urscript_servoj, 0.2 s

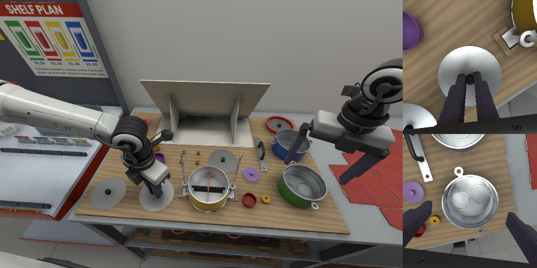R joints 118 43 -125 102 -72 72 -116, 465 -232 142, 0 0 -100, -24 -97 0, 128. L joints 103 50 -125 125 -98 64 53, 353 212 29, 0 0 -100, -37 -93 0, 15. Torso joints 358. Base. Head 13 45. Camera 149 18 530, 69 15 -71, 22 -98 0
servoj([2.0650, 0.7500, -2.1776, 1.7790, -1.2594, 1.2624, -2.0269]) # right
rq_move(0) # right
servoj([1.7978, 0.8671, -2.1851, 2.1761, -1.7031, 1.1230, 0.9174]) # left
rq_move(226) # left
set_torso([0.358])
set_base([0.000, 0.000, 0.0000])
set_head([0.2197, 0.7850])

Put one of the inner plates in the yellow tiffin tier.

servoj([1.7999, 0.8680, -2.1838, 2.1773, -1.7007, 1.1250, 0.9167]) # left
rq_move(255) # left
